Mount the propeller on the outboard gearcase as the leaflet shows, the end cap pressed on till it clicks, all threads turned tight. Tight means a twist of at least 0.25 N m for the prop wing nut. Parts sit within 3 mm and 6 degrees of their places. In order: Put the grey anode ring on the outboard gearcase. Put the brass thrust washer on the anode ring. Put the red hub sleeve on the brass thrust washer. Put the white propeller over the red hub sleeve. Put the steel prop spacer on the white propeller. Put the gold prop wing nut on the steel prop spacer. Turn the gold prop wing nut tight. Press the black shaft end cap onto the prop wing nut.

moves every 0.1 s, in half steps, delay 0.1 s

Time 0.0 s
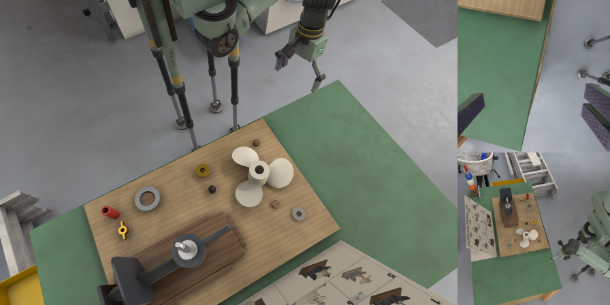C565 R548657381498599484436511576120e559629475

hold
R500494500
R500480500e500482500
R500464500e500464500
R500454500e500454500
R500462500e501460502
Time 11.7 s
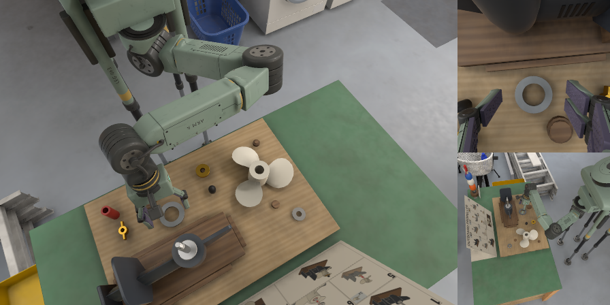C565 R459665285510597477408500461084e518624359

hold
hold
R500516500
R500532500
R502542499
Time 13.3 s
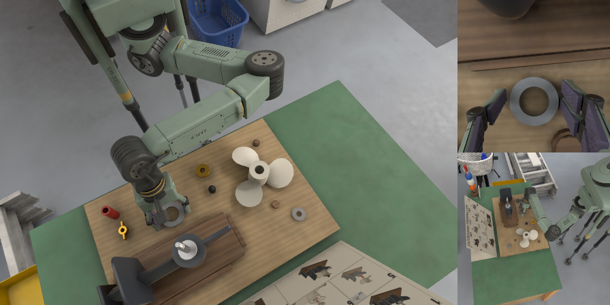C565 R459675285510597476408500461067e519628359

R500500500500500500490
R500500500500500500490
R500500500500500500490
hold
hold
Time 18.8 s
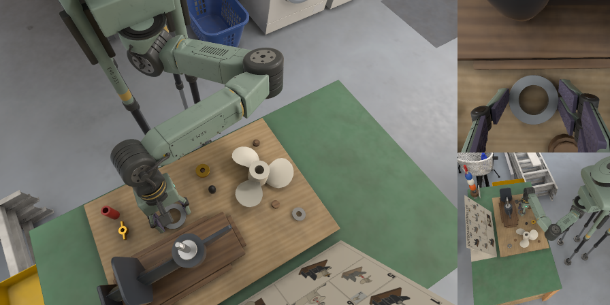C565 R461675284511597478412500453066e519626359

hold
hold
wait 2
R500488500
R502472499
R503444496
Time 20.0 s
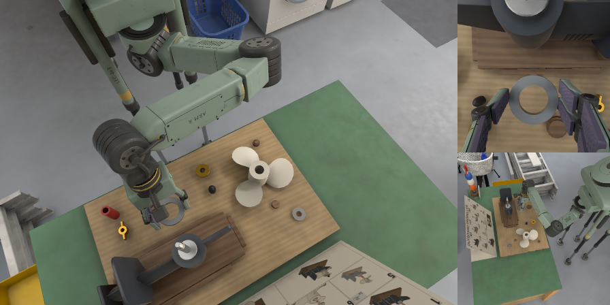C565 R464649282511597479412500453066e515615360

R517390489
R520390490500502500500
R520392487e471458492
R521396480e466460486
R525402465e458460475
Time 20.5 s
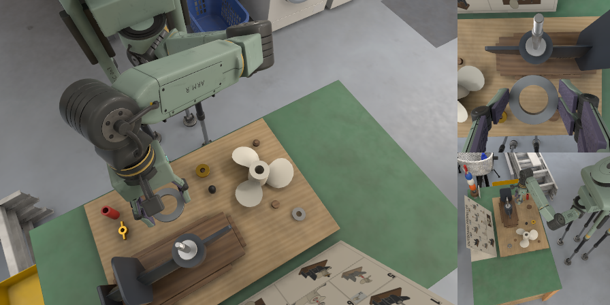C565 R468624279510597479411500454066e510605359

R530416449e452464469
R534446431
R532478423
R525498435497502499500
R516502458
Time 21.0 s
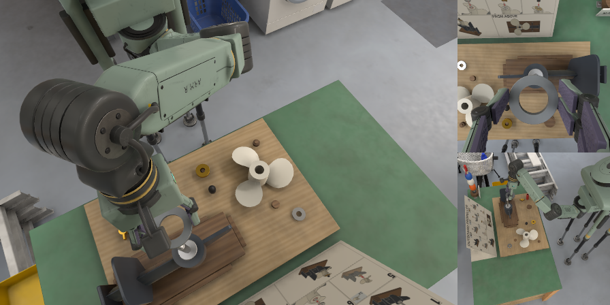C565 R476609263510597480411500455066e496597348

R510502479
R503500492
hold
hold
R499522498
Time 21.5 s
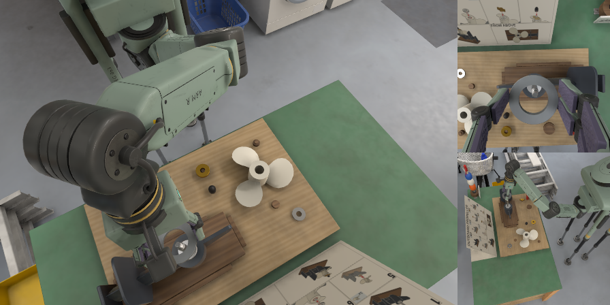C565 R478609260510597478411499455066e495598346

R496544497
R499570498498498501500
R500584500497498504500
R504592503497500508500
R503592501497502508500
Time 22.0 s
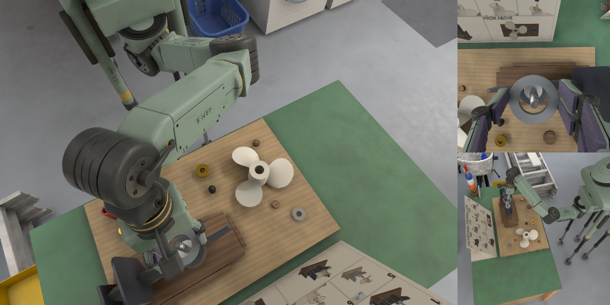C565 R477626260509597477411497454066e504607349

R503578501498500505500
R499560503498500505500
R499536503
R500518500
R499506498
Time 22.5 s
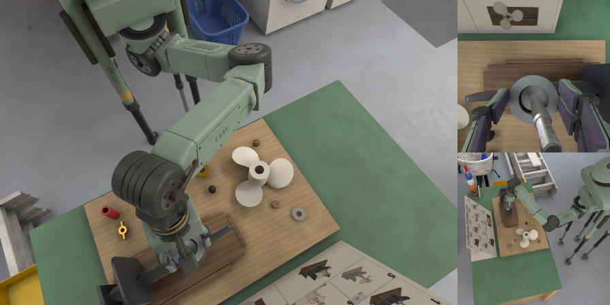C565 R478640260505597475411493455066e510614352

R496504497
R495502498501500497500
R495502498502500495500
R498502501499500489500
R499504503495500487500
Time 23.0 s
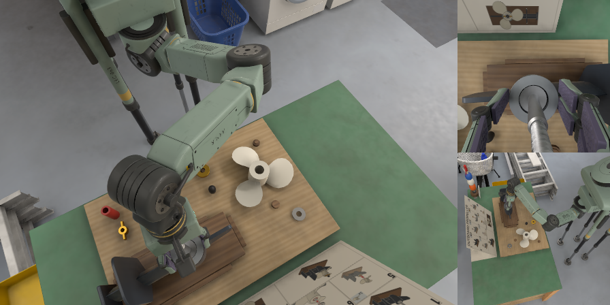C565 R477641260508597476411496454066e509614351

hold
hold
hold
R500500500500500500518
hold
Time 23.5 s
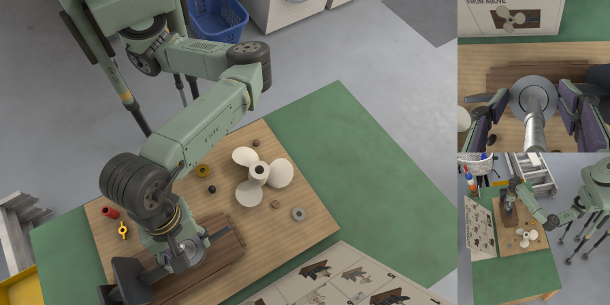C565 R477642260513596474411500455066e509613351

hold
hold
hold
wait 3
R493494513e503500505
R486488530e507498514
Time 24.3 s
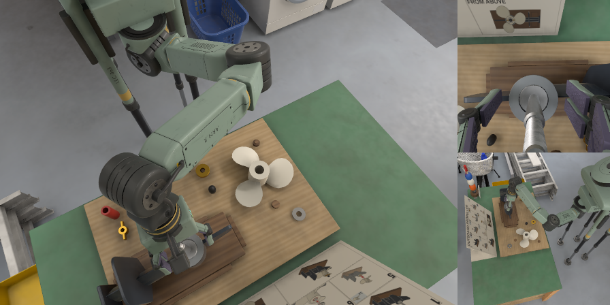C565 R477642260513596474411500455084e509613351

R478480554e514494527
R476480571499498498472
R481496580497488495500
R493514578495476491500
R505530579494468488500
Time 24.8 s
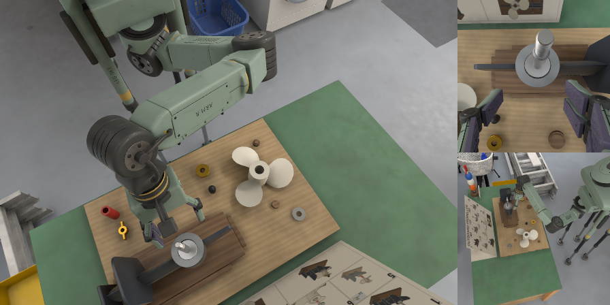C565 R472639276517595473414501450075e514610362

R511538578494466488500
R514542579491464487500
R514544579491464487500
R513542577489466488500e510492542
R513542577489468488500
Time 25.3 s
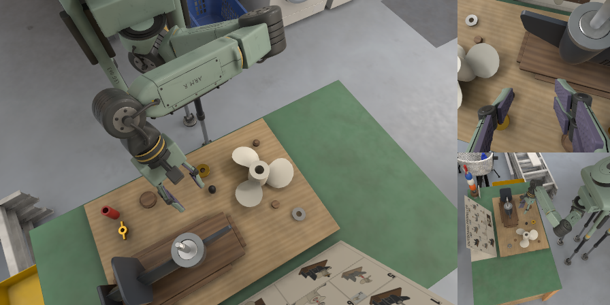C565 R474648294534590473431505428056e517607373

R514542574486468487500
R513542572486468487500
R510544562487474489500
R508546550491480491500
R505542531495488496500
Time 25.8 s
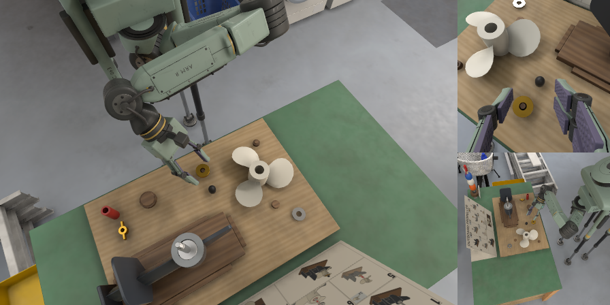C565 R477659312551582473453501412056e519604382

R503532514
R500518504
hold
hold
R500500500
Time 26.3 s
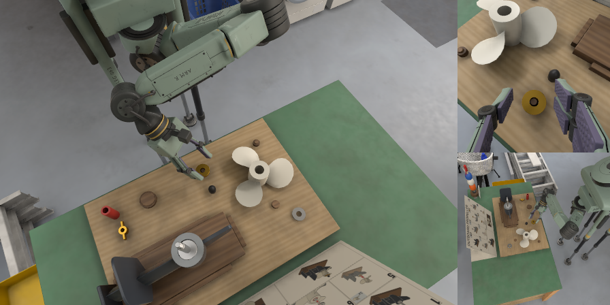C565 R478665317554580474457500409056e519605383

R500504500
R500520500
R499534498
R499534498
R500522500
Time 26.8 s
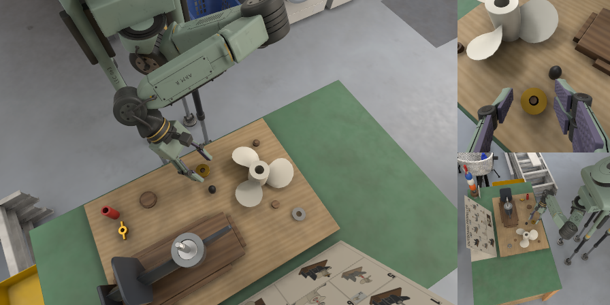C565 R478670317554580474457500409056e519606381

R501510502
hold
hold
R500500500500500500460
R500500500500500500460
R500500500500500500460
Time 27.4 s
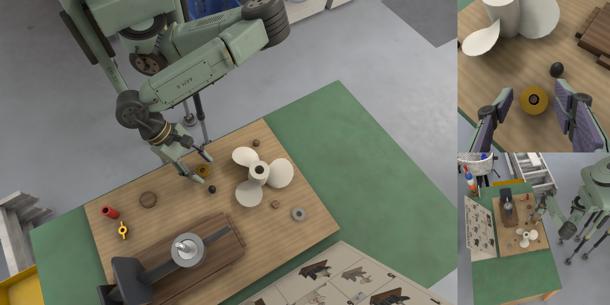C565 R478672317554580474457500410054e519607381

R500500500500500500460
R500500500500500500460
R500500500500500500490
R500500500500500500490
R500500500500500500490
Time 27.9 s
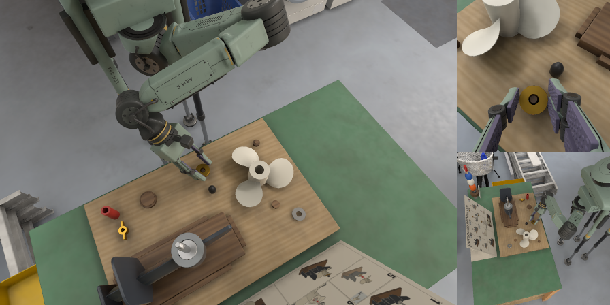C565 R478672317554580474457500410039e519607381

hold
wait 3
R500486500
R498466496
R499440485500506500500
R495422469501512502500e497490508
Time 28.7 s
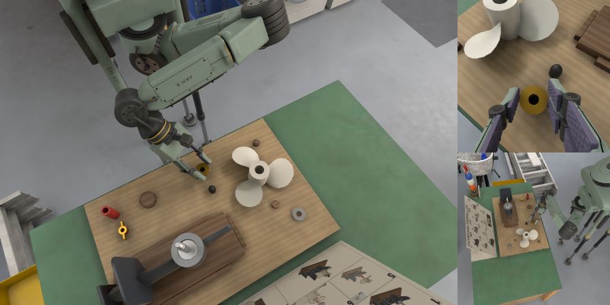C565 R478668316554580474457500410038e519605382

R493410452501520502500e495492498
R490406438501524502500
R491404430500528500500
R491406430500528500500
R489404431500528500500
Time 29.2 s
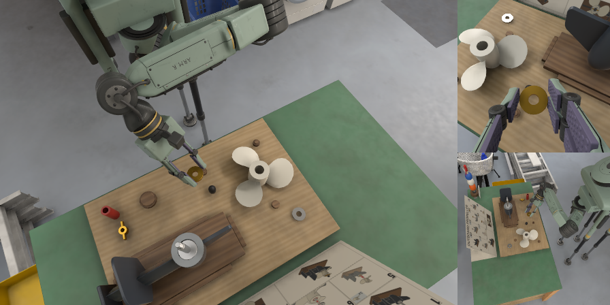C565 R476644302547581466440500420038e517602380

R489404431500528500500
R491406430497530499500
R494410424497532499500
R498416418497530499500e481496458
R500426412496528497500e482512439
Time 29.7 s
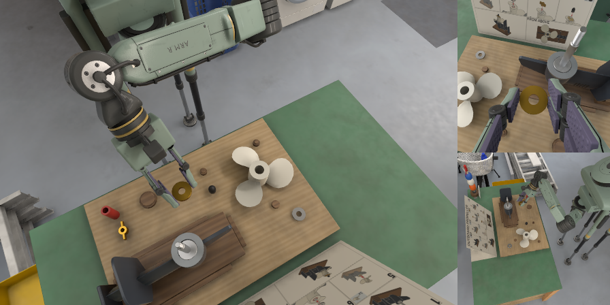C565 R474623286537582456423500436038e513599374

R508446406495526498500e487528432
R513470408495524498500e489526445
R512490428496518497500e491518464
R507500458496510497500
R503502480
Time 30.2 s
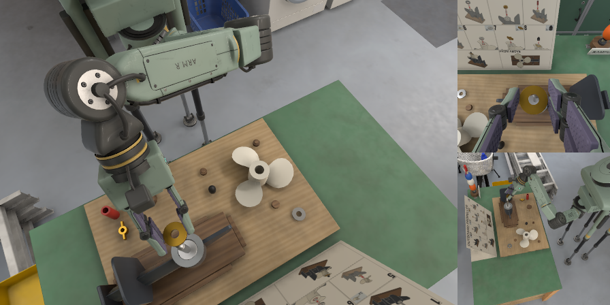C565 R476611263527581447411500454038e508603359

hold
hold
R500500500
hold
R500504500
R500510500
